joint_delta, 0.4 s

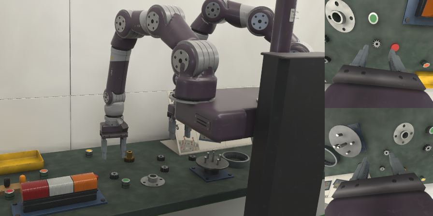R joints -36 47 22 96 0 16 35, 372 36 166, -1 -1 -100, -2 100 -1, 58. L joints 15 53 31 85 -1 12 -22, 420 287 99, -2 0 -100, 14 99 0, 58. Torso joints 942. Base. Camera -812 741 638, 86 -45 -26, -45 -89 6

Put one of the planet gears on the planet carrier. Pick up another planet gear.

R498680462312508539487500 L492535499470504490497500 B500500500
